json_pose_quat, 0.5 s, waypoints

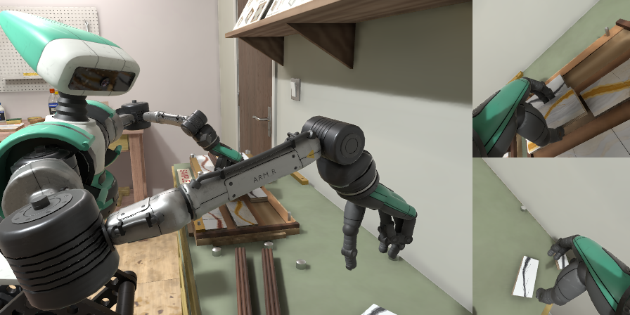R 552 -417 170, 0 0 -100, 96 28 0, 64, tips 15 7 124, 24 86 125, 6 86 126, -10 40 66, -22 39 60. L 460 204 90, 1 5 -100, -100 0 -1, 51, tips 15 -14 124, 24 -80 125, 7 -80 125, -10 -43 56, -22 -42 51. Base. Camera 242 -888 463, 20 95 -25, 98 -21 -2
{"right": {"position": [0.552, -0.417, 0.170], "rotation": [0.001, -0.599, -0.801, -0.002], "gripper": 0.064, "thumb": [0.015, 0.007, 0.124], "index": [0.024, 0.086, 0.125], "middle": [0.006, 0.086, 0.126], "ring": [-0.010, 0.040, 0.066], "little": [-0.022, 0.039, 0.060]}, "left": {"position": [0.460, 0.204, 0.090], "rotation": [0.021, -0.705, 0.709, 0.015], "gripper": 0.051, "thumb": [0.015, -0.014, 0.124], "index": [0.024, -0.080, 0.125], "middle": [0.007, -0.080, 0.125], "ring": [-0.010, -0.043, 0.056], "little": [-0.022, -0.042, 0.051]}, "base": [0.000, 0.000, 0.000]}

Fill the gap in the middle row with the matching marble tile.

{"right": {"position": [0.551, -0.417, 0.170], "gripper": 0.063, "thumb": [0.015, 0.008, 0.124], "ring": [-0.010, 0.040, 0.065], "little": [-0.021, 0.040, 0.059]}, "left": {"position": [0.459, 0.202, 0.073], "rotation": [0.023, -0.708, 0.705, 0.025], "gripper": 0.035, "thumb": [0.016, -0.024, 0.123], "index": [0.023, -0.075, 0.125], "middle": [0.006, -0.076, 0.124], "little": [-0.021, -0.041, 0.052]}}
